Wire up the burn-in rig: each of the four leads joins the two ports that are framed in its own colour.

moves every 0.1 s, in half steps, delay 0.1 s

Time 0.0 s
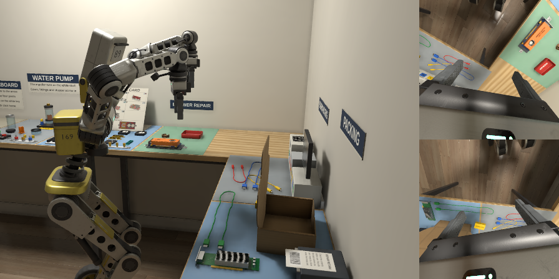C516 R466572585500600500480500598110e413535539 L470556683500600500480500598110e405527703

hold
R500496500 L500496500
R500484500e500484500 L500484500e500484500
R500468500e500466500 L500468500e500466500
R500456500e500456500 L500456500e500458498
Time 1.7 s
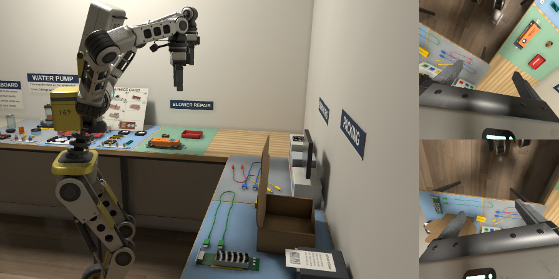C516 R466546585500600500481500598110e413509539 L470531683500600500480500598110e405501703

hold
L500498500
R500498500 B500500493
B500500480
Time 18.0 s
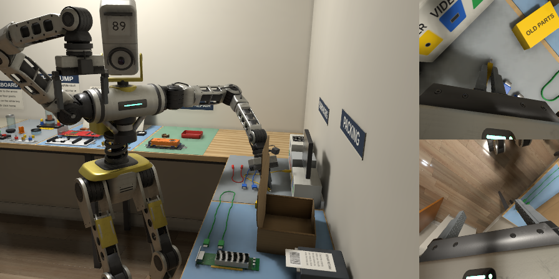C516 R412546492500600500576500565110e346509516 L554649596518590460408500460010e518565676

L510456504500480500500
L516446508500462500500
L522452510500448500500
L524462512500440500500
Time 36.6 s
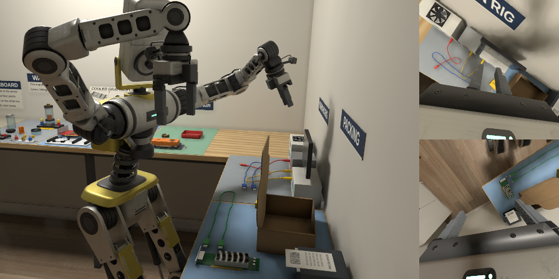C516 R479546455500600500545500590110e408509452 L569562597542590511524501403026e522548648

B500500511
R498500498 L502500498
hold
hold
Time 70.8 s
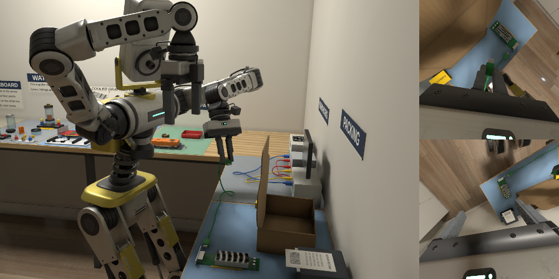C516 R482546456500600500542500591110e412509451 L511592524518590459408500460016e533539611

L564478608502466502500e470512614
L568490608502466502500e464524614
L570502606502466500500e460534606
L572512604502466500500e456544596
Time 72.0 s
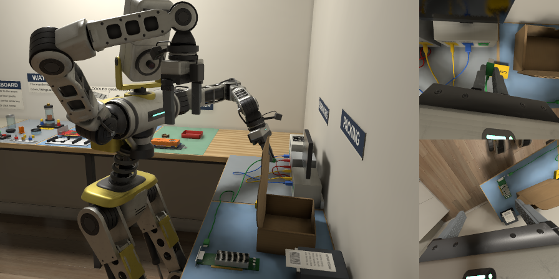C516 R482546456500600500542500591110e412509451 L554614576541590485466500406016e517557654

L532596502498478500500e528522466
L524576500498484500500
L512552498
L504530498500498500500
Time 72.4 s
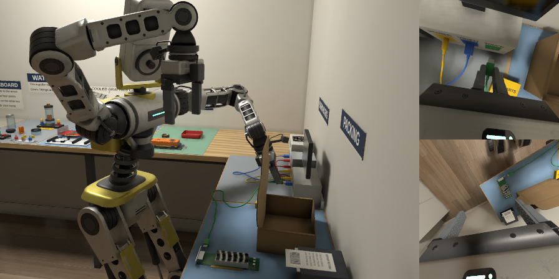C516 R482546456500600500542500591110e412509451 L562635577543590493483500401016e523562648

L500512498
L500504500
L500500500
hold
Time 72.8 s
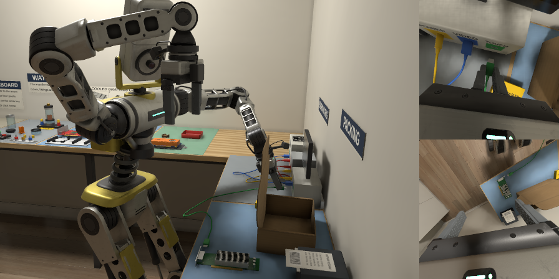C516 R482546456500600500542500591110e412509451 L562639577543590493484500401016e524564646

hold
hold
L512500496500498498500
L524500492
L524500494
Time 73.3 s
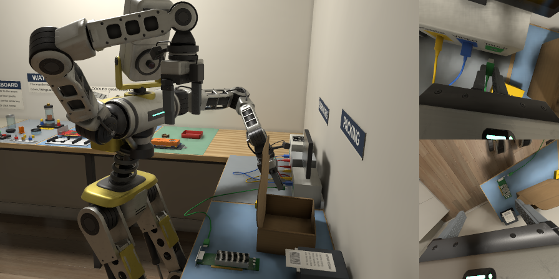C516 R482546456500600500542500591110e412509451 L564639576544590493485500401016e524564646

L520500496
L518500496
L518500498
L520500498
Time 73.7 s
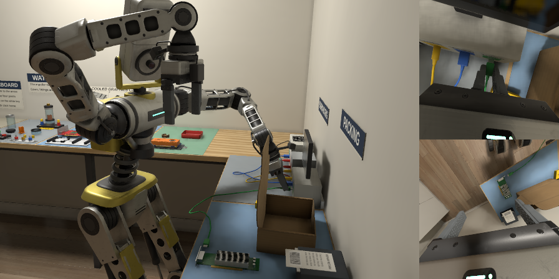C516 R482546456500600500542500591110e412509451 L569639575543590493485500401016e525564644

L522500498
L528500496498500494500
L532502496498500492500
L530502496
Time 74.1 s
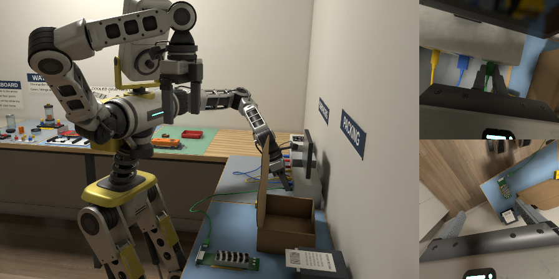C516 R481546456500600500542500591110e412509451 L571639575544590493485500401016e526564643

hold
hold
hold
L514500498500498496500
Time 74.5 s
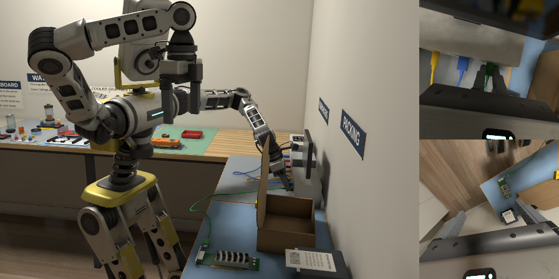C516 R481546456500600500542500591110e412509451 L571639575544590493485500401016e526564643

L504498500500500498515
L502498500500500500500
hold
hold
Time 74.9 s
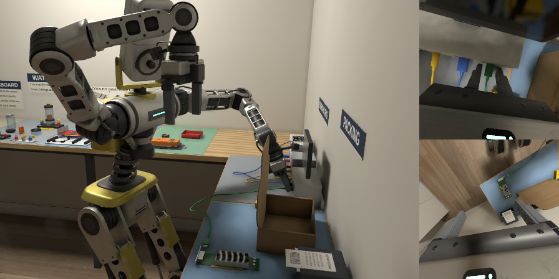C516 R482546456500600500542500591110e412509451 L571639575543590494485501401031e526564643

L498498500
L498488500e500488502
L496470500500502500500
L480442498500508500500
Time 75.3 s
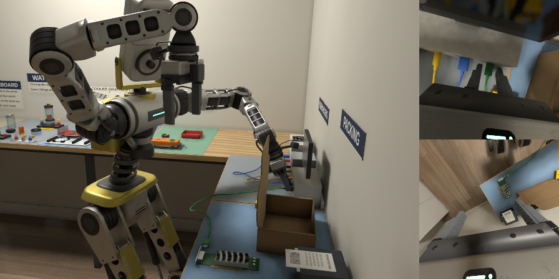C516 R482546456500600500542500591110e412509451 L571637575544590494484501401031e526563643

L460422496500518500500
L434416492500530500500
L414422482500538502500
L402440460502544504500
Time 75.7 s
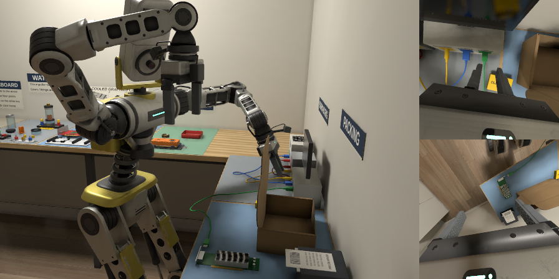C516 R482546456500600500542500591110e412509451 L560620574542590486468500405031e522559649

L398462438502548504500e510476484
L400478422502548504500
L404488414504546504500
L408496408504544504500
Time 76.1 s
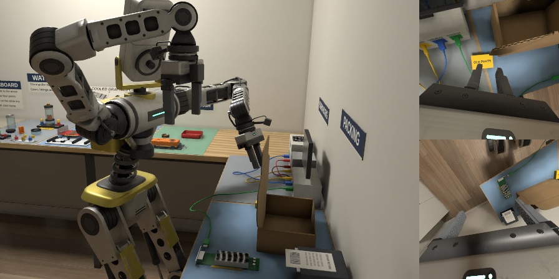C516 R482546456500600500542500591110e412509451 L538612560533591474437501423031e523554647

L410500406504542506500e546478398
L410502406504542506500e540480390
L414504406504544504500e532488384
L418512404504544504500e522498376
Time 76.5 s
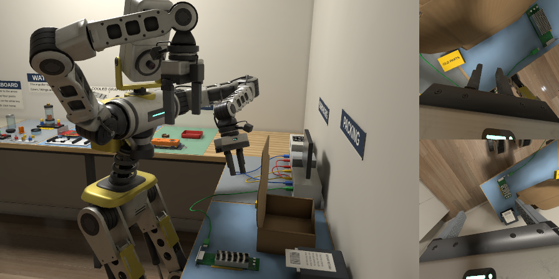C516 R482546456500600500542500591110e412510451 L517612539520593469415501447031e533550625

L422520400504544502500e514504376
L432532398504546502500e502514378
L444546398504546502500
L460560402504544502500
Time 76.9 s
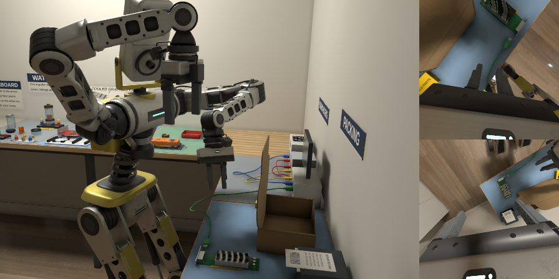C516 R482546456500600500542500591110e412509451 L501618517508594468402501479031e536551597

L474570410504542502500
L486570428502534500500
L492564448500524500500
L498546470500514500500
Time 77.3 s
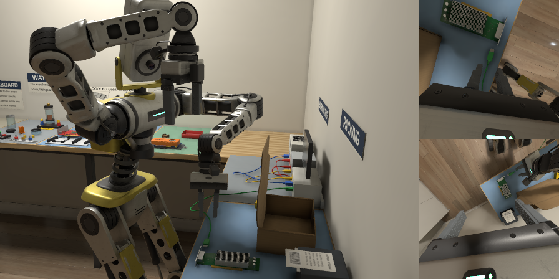C516 R482546456500600500542500591110e412509451 L495632499498595470400500508031e532561577

L502530488
L504514498
hold
hold
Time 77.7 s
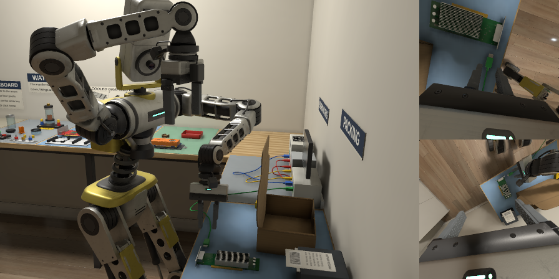C516 R482546456500600500542500591110e412509451 L495638496497596471401500512031e530566574

L500500500
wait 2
L500508498496502500500
L498516494490502502500
L498530490484502502500
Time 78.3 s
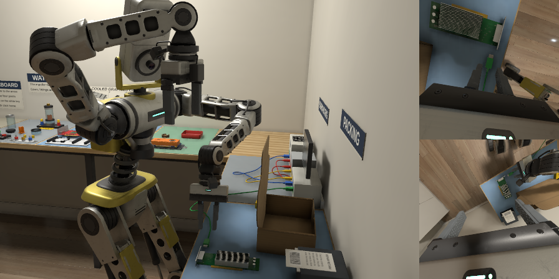C516 R482546456500600500542500591110e412509451 L495639496496595468401500513031e530566574

L498540488480502502500
L498540490484502502500
L500536496492502502500e498522504
L500522498
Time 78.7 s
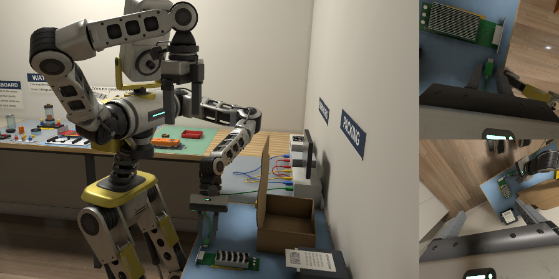C516 R482546456500600500542500591110e412510451 L495647494494590458401500514031e531573577

L500510500
hold
L500504500500500500500
L500504500500500500469
hold
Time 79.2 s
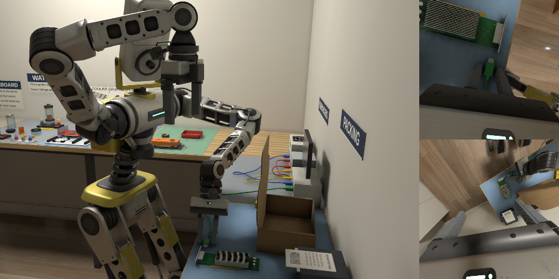C516 R482546456500600500542500591110e412509451 L495649494494590457401500515031e530574577

hold
hold
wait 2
L502490502
L504472508500498500500
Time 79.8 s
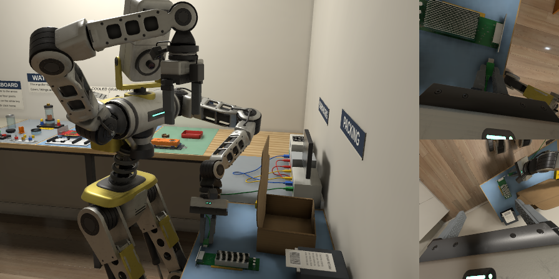C516 R482546456500600500542500591110e412509451 L495649494494590457401500515016e530574577

L512444526500492500500
L522426548500488500500
L530416566500484500500
Re498500500 L536414578502480500500e518438584
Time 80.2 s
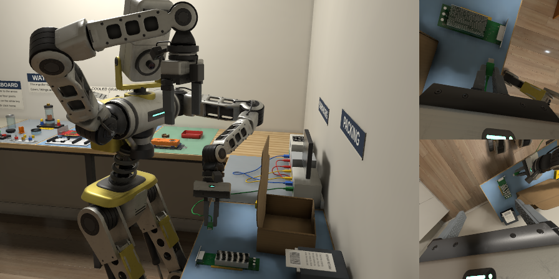C516 R482546456500600500542500591110e412509451 L498636502497590456400500508016e534568584

L538414584502478500500e512434592
L538416586500476500500
L538418588500476500500
L540420590502478500500
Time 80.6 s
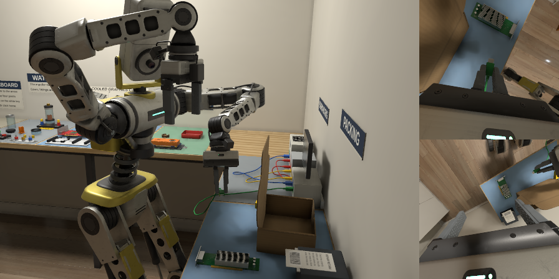C516 R482546456500600500542500591110e412509451 L507617520505590456400500490016e536555604

L542424594502478500500
L544430598502476502500e460472622
L546436602502476502500e448482620
L546442604500476500500e436496618
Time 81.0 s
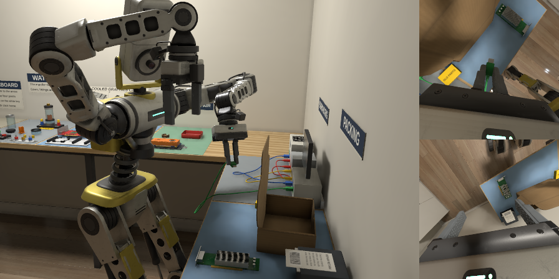C516 R482546456500600500542500591110e412509451 L516600541512590458404500473016e531548630

L546452608500474500500
L548458612502474500500
L552466614502476500500
L552474616502476500500
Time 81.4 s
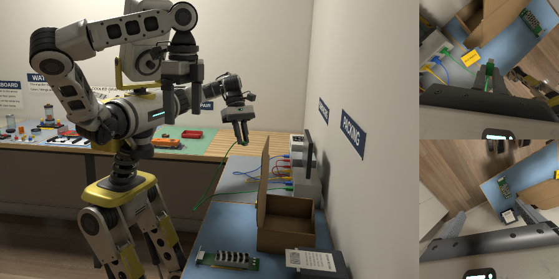C516 R482546456500600500542500591110e412509451 L526590565520590460411500455016e515550655

L552482618502476500500
L552490620502476500500
L552498620500476502500
L554504620500476500500
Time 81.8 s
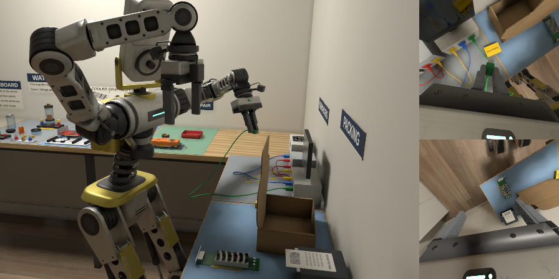C516 R482546456500600500542500591110e412509451 L538586590527590465420500440016e497560670

L554512620502476500500e440538520
L552516618502476500500
L550524616502476500500
L550532616502476500500
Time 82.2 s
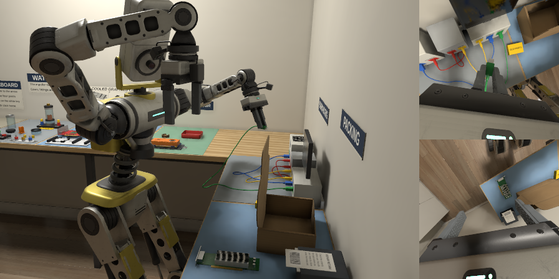C516 R482546456500600500542500591110e412509451 L549589616532590470432500427016e483568676

L550538616500476500500
L548544614500476500500e474510504
L546552608502476498500e482510502
L546558604502476498500e492508500
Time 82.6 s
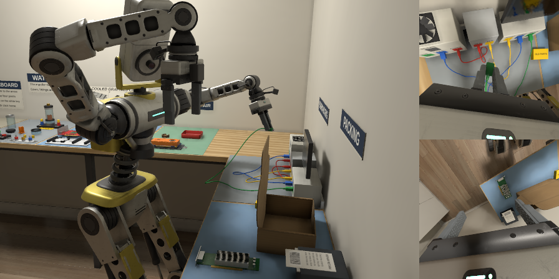C516 R482546456500600500542500591110e412509451 L560598641537590476446499416016e475571677

L544566602500476500500e500502500
L542572600500476500500e506496500
L542576596502476500500e514494498
L542576594502476498500e526492496
